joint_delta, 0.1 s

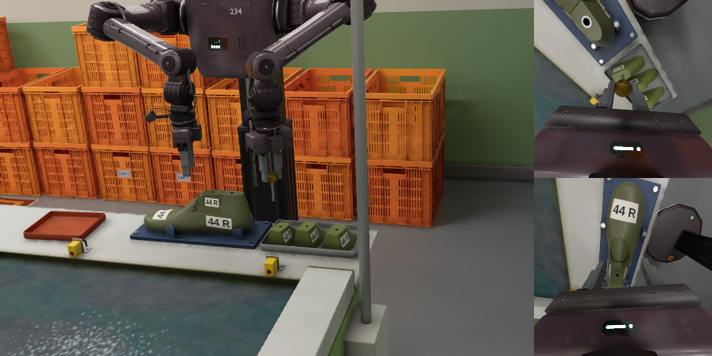R joints 98 10 -112 88 -70 9 61, 472 -5 192, 0 0 -100, -96 -29 0, 64. L joints 107 43 -126 101 -64 8 15, 480 234 184, 0 0 -100, -75 66 0, 28. Torso joints 812. Base. Camera 2093 846 825, -87 -34 -35, -33 94 -7

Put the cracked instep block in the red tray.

R456422510413495488616500 L487541502483490487220472 B500500500
